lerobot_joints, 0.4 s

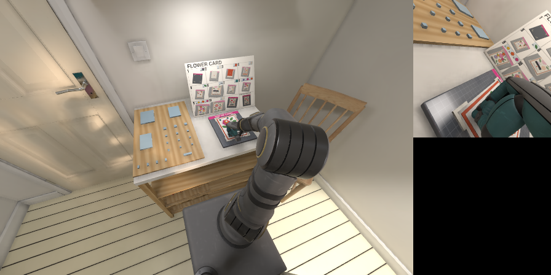R joints 57 5 24 126 55 33 -93, 428 -128 30, 5 1 -100, 96 27 5, 0, tips 18 37 68, 15 38 104, 5 36 62. Torso joints 430. Base. Head -18 50. Camera 13 135 578, 61 -20 -77, -31 -95 0
{"j1.pos": 57.1, "j2.pos": 5.0, "j3.pos": 24.4, "j4.pos": 126.3, "j5.pos": 55.3, "j6.pos": 33.4, "j7.pos": -92.7, "grip.pos": 0, "thumb_x.pos": 18.1, "thumb_y.pos": 37.0, "thumb_z.pos": 67.6, "index_x.pos": 14.8, "index_y.pos": 37.8, "index_z.pos": 103.8, "middle_x.pos": 4.8, "middle_y.pos": 36.1, "middle_z.pos": 62.1, "t1.pos": 430.4, "forward.pos": 0.0, "left.pos": 0.0, "turn_left.pos": 0.0, "pan.pos": -17.9, "tilt.pos": 50.0}

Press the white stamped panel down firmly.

{"j1.pos": 57.0, "j2.pos": 6.4, "j3.pos": 24.6, "j4.pos": 126.9, "j5.pos": 56.8, "j6.pos": 32.0, "j7.pos": -94.7, "grip.pos": 0, "thumb_x.pos": 18.1, "thumb_y.pos": 37.5, "thumb_z.pos": 67.7, "index_x.pos": 14.8, "index_y.pos": 39.8, "index_z.pos": 104.8, "middle_x.pos": 4.8, "middle_y.pos": 36.1, "middle_z.pos": 62.0, "t1.pos": 430.3, "forward.pos": 0.0, "left.pos": 0.0, "turn_left.pos": 0.0, "pan.pos": -17.8, "tilt.pos": 50.0}
